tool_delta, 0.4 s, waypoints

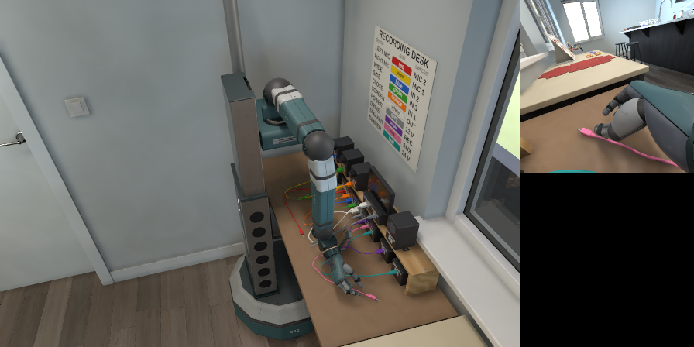R 240 1173 842, 70 62 -35, -45 0 -89, 11, tips 15 28 124, 16 65 125, 7 44 75. Base. Camera 1219, -5 60 80, 100 9 0

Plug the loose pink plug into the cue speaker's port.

R500490548505500496498t501501500i500499500m500500500
